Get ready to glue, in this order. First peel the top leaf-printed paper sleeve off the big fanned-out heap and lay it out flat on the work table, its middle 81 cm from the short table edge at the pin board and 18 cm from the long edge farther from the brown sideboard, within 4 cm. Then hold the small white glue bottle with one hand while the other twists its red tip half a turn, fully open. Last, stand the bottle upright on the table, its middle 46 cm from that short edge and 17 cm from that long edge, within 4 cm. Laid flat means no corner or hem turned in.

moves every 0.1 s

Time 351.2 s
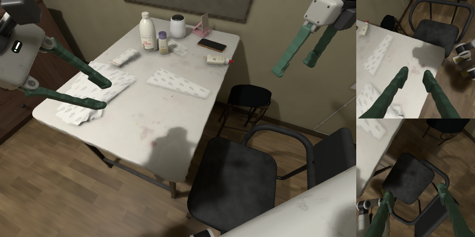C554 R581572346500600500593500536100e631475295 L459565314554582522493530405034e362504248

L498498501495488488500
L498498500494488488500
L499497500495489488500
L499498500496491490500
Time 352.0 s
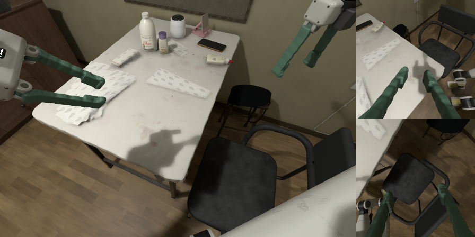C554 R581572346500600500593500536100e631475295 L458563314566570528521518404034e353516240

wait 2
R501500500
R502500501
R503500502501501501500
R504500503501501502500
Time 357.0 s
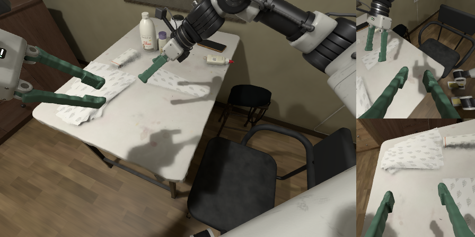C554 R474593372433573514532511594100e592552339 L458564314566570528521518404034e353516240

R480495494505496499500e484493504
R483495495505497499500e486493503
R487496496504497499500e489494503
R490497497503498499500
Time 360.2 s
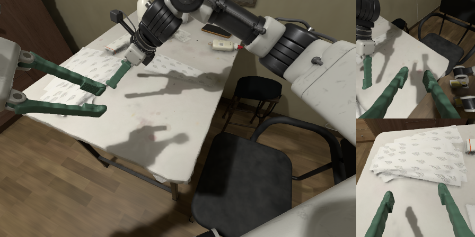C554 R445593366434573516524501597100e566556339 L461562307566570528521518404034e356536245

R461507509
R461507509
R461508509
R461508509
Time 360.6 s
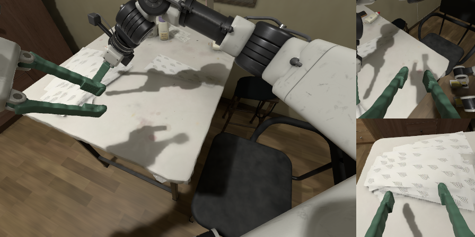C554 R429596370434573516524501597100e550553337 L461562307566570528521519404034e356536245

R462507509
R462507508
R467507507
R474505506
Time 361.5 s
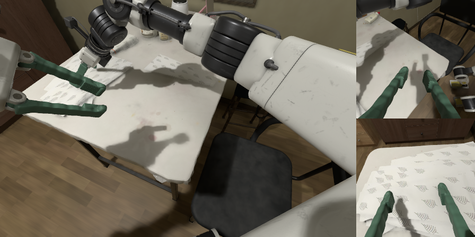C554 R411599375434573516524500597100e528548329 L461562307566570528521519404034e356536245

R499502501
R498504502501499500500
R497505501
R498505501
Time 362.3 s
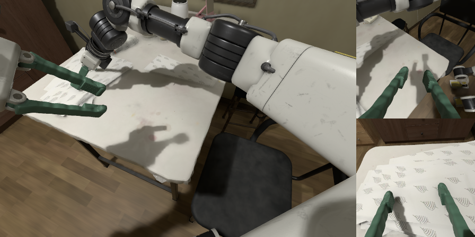C554 R410603376434573516523499597100e526548328 L461562307566570528521519404034e356536245

R500505500
R500505500
R500505499
R500505499
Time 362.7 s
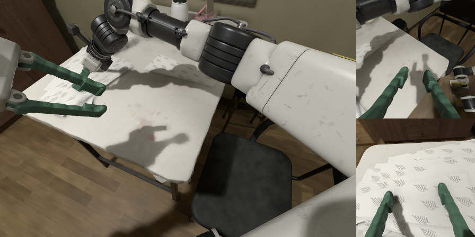C554 R410604375434573516523499597100e526550328 L461562307566570528521519404034e356536245

R500505500
R500500500
R500500500
hold
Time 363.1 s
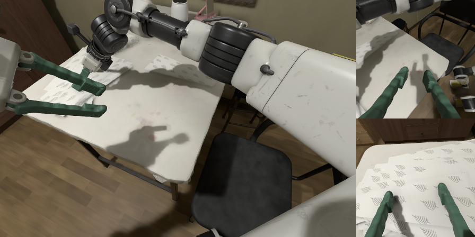C554 R410604375434573516523499597100e526550328 L461562307566570528521519404034e356536245

hold
hold
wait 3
R500502500500500500490
R500502500500500500490
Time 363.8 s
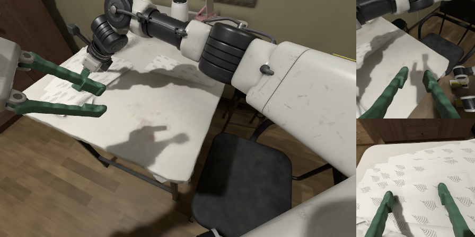C554 R410605375434573516523499597097e526550328 L461562307566570528521519404034e356536245

R500501500500500500490
R500501501500500500490
R500501501500500500490
R500501500500500500490
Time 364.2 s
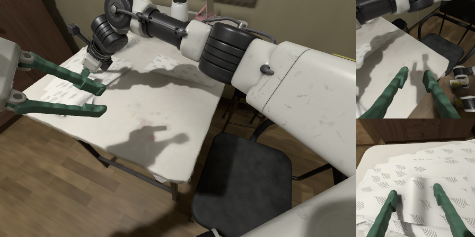C554 R410604375433573516523500597079e526550328 L461562307566570528521519404034e356536245

R500502500500500500490
R500502501500500500490
R501502501500500499490
R500502500500500499490
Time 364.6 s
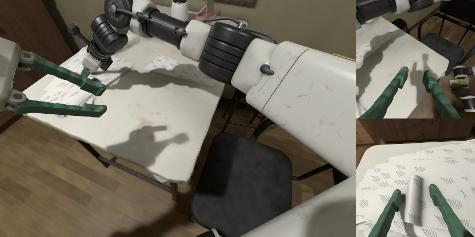C554 R410604375434573516523500597059e526549328 L461562307566570528521519404034e356536245

R500502500500500500490
R500502500500500500490
R501502501500500500490
R500502501500500500490
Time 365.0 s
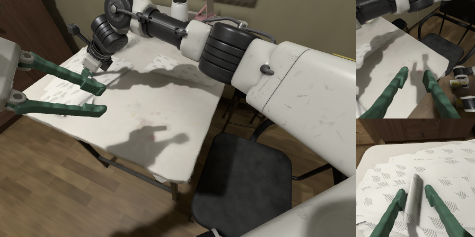C554 R410604375433573516523500597040e526550328 L461562307566570528521519404034e356536245

R500502501500500500490
hold
hold
R501500500
R501496500
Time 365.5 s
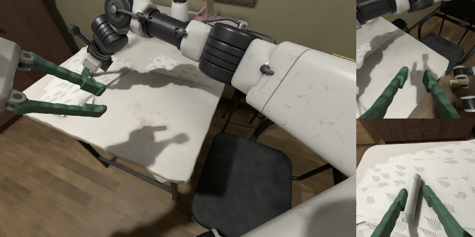C554 R410604375433573516523500597033e526550328 L461562307566570528521519404034e356536245

R500491500
R499483500
R499477500
R500474500
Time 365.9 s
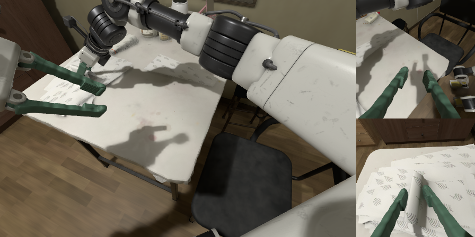C554 R410598375433573516523500597033e526546329 L461562307566570528521519404034e356536245

R500474500
R500477500
R500483500
R500491500
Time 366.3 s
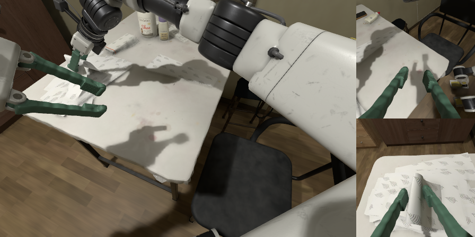C554 R410588375433573516523499597033e526540329 L461562307566570528521519404034e356536245

hold
hold
hold
hold
R514500494500497499500
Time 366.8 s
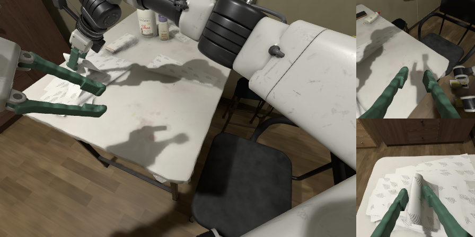C554 R410587375433573516523500597033e525540329 L461562307566570528521519404034e356536245

R529501487500494499500
R539502483500493499500
R543502480499492498500
R544501479499491498500e542511513
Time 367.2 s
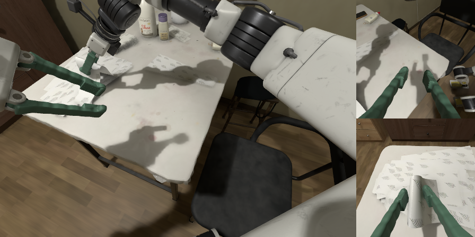C554 R425588368434574510513499599033e542547335 L461562307566570528521519404034e356536245

R544501479499491498500e542508511
R544502479500491498500e543501510
R544501479500491498500e545493509
R544501479499491498500e545491507
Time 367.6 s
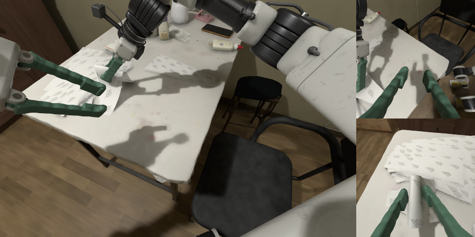C554 R443588359435576502501498600033e561548340 L461562307566570528521519404034e356536245

R544502479499490498500e544491504
R544502479499490498500e543489502
R544501479499491498500e544486500
R544502479499491498500e541489498
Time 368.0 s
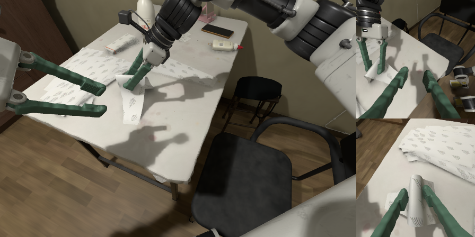C554 R462589350437577494488498599033e581544341 L461562307566570528521519404034e356536245

R542504481499491498500e536496496
R536510483499492498500e530503495
R530517486499494498500
R519523491499496499500
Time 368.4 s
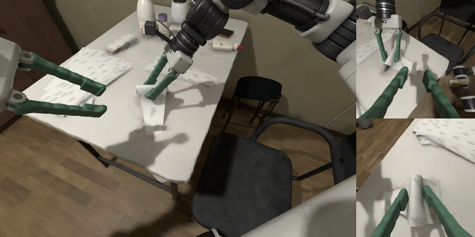C554 R478593343440579487478499597033e595545338 L461562307566570528521518404034e356536245

R509526495
R503527498
R501525500
R500515500
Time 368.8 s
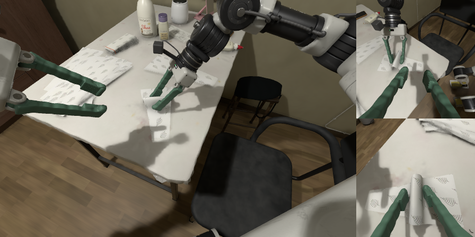C554 R480603341440579485476500597033e597551337 L461562307566570528521519404034e356536245

R500505500
hold
hold
R500499500500500500540
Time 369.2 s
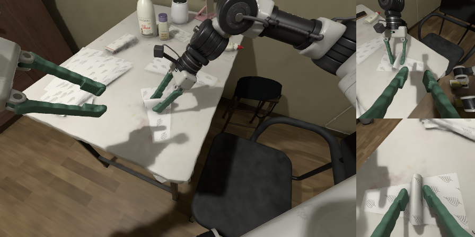C554 R480605341440579485476500597033e597552336 L461562307566570528521519404034e356536245

R500498500500499500540
R500498500500500500540
R500497500500500500540
R500484500500500500527
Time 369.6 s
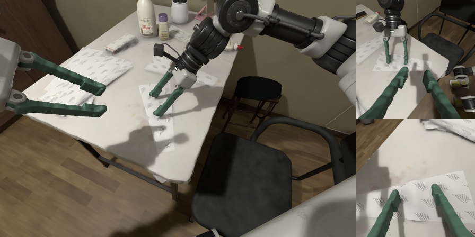C554 R481604341440579485476500597079e597551336 L461562307566570528521519404034e356536245

R501469502
R506460507501501499500e502471504
R513457515501502498500e508460502
R523464525502504497500e513461499
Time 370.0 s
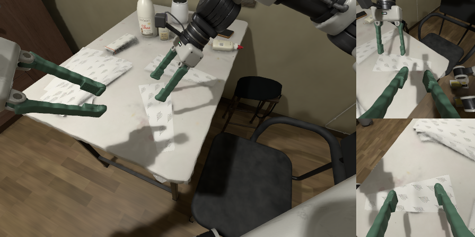C554 R485586346441580488478498598085e599540338 L461562307566570528521519404034e356536245

R530473534503506497500e519465495
R534480538503506496500e518470494
R534483539503506496500e516470493
R534487539503507496500e514475493
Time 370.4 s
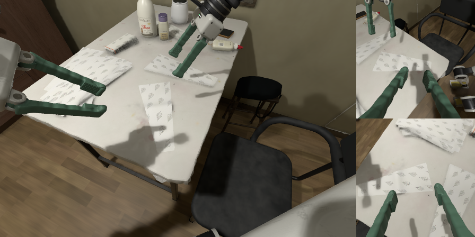C554 R499578363445583497487495599085e607526335 L461562307566570528521518404034e356536245

R536489540503507496500e513476493
R536493540503506495500e508479494
R536496541503506495500e505484496
R535499541503507495500e503485495
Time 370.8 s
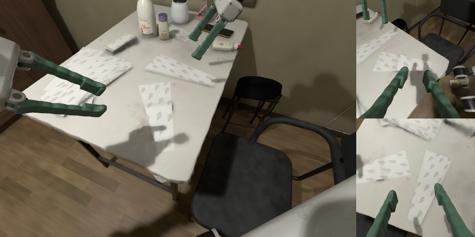C554 R516575380450587505497492600085e611517332 L461562307566570528521519404034e356536245

R536502541503507495500e502487498
R536504541503506495500e499491500
R536506541503506495500
R535510540503507495500
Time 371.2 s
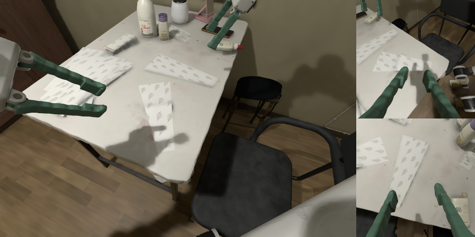C554 R532577398457589513505489599085e610513332 L461562307566570528521519404034e356536245

R535513540503507495500
R535516540503506495500
R534518539503506495500
R532519537503506495500
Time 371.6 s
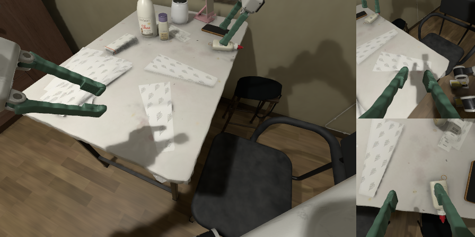C554 R545583413463591518512485598085e605514334 L461562307566570528521519404034e356536245

R529518534502506495500
R523515528502505496500
R517511520502503497500
R509506511501502498500
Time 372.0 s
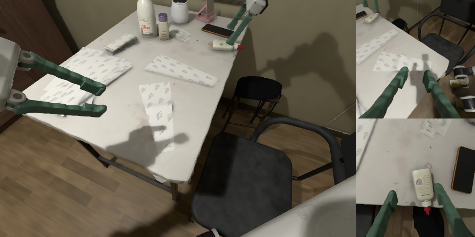C554 R557589426470593523518482597085e597516337 L461562307566570528521519404034e356536245

hold
hold
hold
R498510511502500500500
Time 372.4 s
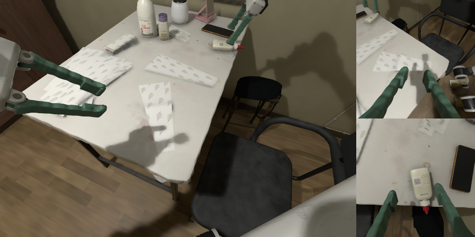C554 R557589427470593524519481596085e596516337 L461562307566570528521519404034e356536245

R497519520503500499500
R497526520e473512507
R497526515502501499500e481515506
R499525508e493516503
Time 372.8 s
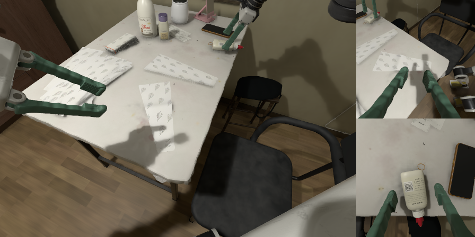C554 R556601434472592526519479596085e586522340 L461562307566570528521519404034e357536245

R500521503e502512501
R500513500
hold
R500501501500500500467
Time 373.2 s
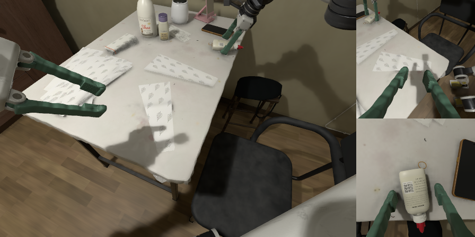C554 R556605434472592526519478596085e586525340 L461562307566570528521519404034e356536245

hold
hold
hold
hold
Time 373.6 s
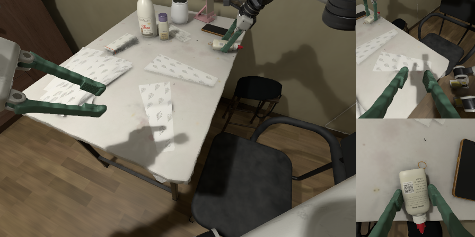C554 R556605434472592526519478596056e585525340 L461562307566570528521518404034e356536245

R500499500
hold
R500499500500500501495
hold
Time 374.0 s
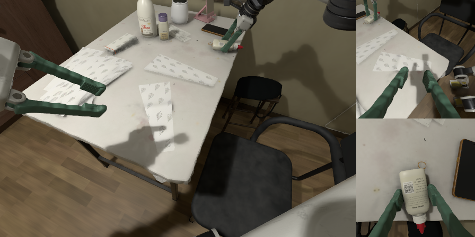C554 R556605434472592526519478596055e586525340 L461562307566570528521518404034e356536245

hold
hold
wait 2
R501484494 L500500501499498500500
R502470487500499499500 L500499503498497500500e500491500
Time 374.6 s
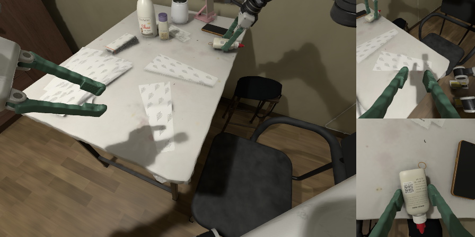C554 R556601433472592527519478596054e589524339 L461562307565570528523517404034e357536245

R499465479499494497500 L500498503497496500500e500486500
R493471475497488495500 L499498503496495500500
R488483478496485494500 L499499505495494500500
R485494481496483493500 L499500506495494501500e503490504
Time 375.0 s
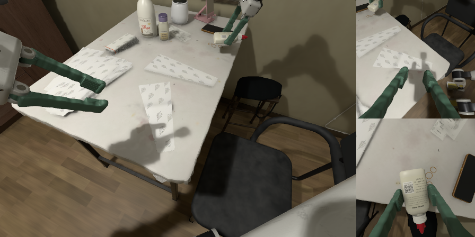C554 R553591424474595519500481598054e591515338 L461561309563572529530511405034e357532247

R486499482496483493500e471487501 L499499506495494501500e502488504
R486499481496483493500e470487501 L499497505495493500500e502488505
R486498481496483492500e470490500 L499498505495493500500e504488503
R486499482496483492500 L499498505495493500500e503487503
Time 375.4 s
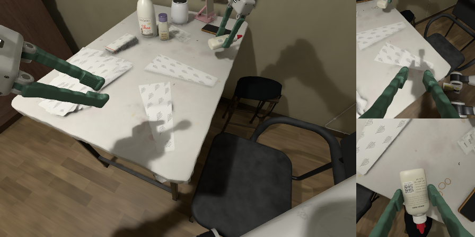C554 R546590415482598507472488595054e579510339 L460560312560575529540504408034e359527248

R487498482497483492500 L500499505495493500500
R487498482498483492500 L500499505495494500500
R487498482498483492500 L499498506495494500500e505490505
R486499482498482492500 L499498506495493500500e504488503
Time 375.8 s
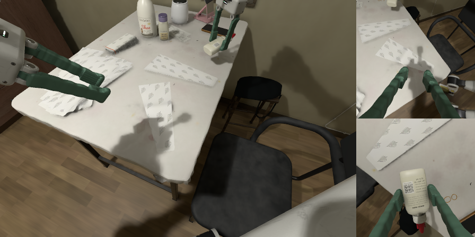C554 R541590409492600501451495587054e568506338 L460560314557577529547498412034e360523250

R486498482499482492500 L499499505495493500500e503488501
R487499482499483492500 L499499505495493500500e503491501
R487498483500483493500 L500498505495494499500e504492504
R486498483500483493500 L500498505495494499500
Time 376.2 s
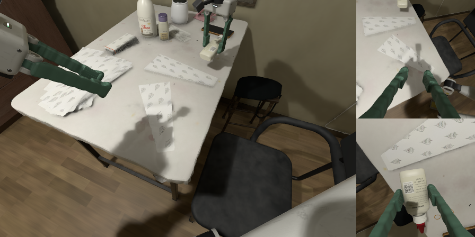C554 R534589400505600500427504568054e563502336 L460559316555579528557489418034e362518251

R486498483501483492500 L500498505495493499500
R486498484502483492500 L499498505495493499500e504491503
R486498483502483493500 L499498506495493499500e504489501
R486497483502483493500 L500498506496493499500e503490499
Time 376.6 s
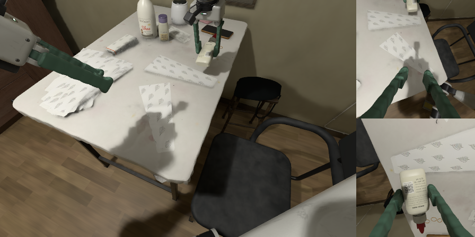C554 R529590394515599504414511550054e559497334 L460559319553580527564483425034e364516253

R486498484503483493500 L500500505496494498500e501494501
R486499484504483493500 L499499505495494498500e503499503
R485496485504483494500 L499497506495493498500e503496504
R486498483504483494500 L500498504495493498500e503498503
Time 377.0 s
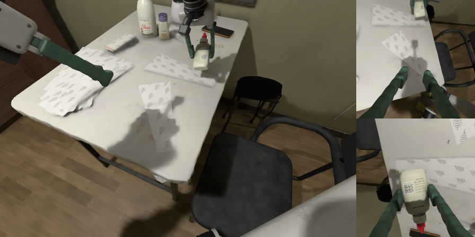C554 R523587387523596515405519527054e557491330 L460558321553581527571476433034e365512253

R486497484505483494500 L500498505496494498500
R486498485505483494500 L500498506496494498500
R486498484505483495500 L500499506495493498500
R485498484506483496500 L499498506495493498500
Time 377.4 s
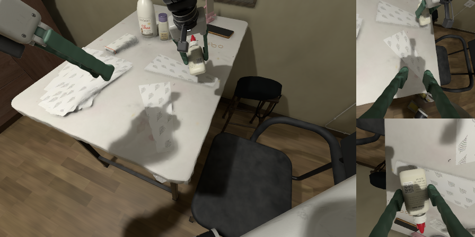C554 R515587379525592531404527500054e555486327 L460557324553581526576468444034e367512255

R485497484507483496500 L500498505496493498500
R485498484507483496500 L500498505496493497500
R484498485506483496500 L500499505496494497500
R484498485506483497500 L500499505496494497500
